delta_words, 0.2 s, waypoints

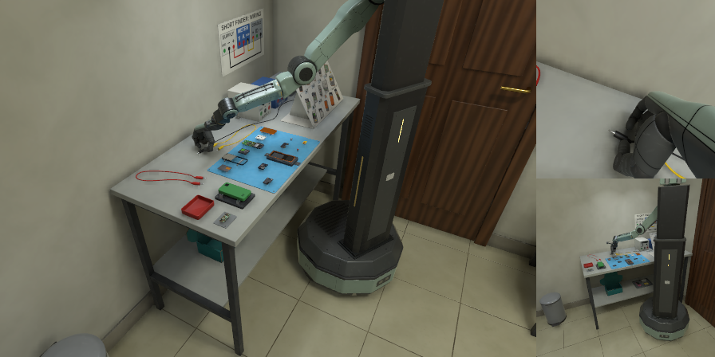R -308 859 1416, -14 98 -15, -73 0 68, 12, tips 22 34 129, 23 79 130, 8 52 89, -13 49 79. Base. Camera 1668, -1 59 81, 100 1 0

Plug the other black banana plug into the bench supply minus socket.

R right 1 down 9 tipaway 0 open 1t499501500i500500500m500500500r500500500 B500500500
